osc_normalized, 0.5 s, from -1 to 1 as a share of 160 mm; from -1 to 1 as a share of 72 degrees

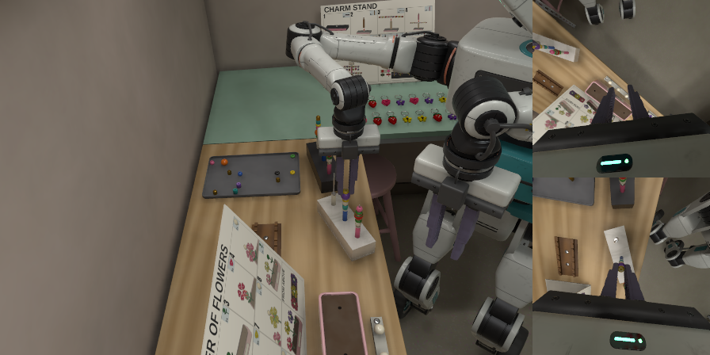R 367 -265 153, 0 0 -100, -64 77 0, 15. L 520 20 298, 0 0 -100, 0 100 0, 30. Base. Camera 1020 138 864, -53 -54 -66, -66 75 -9

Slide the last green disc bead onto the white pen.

[0.000, -0.001, 0.012, 0.000, 0.000, 0.000, 0.54, 0.000, 0.000, 0.000, 0.000, 0.000, 0.000, 0.53, 0.000, 0.000, 0.000]
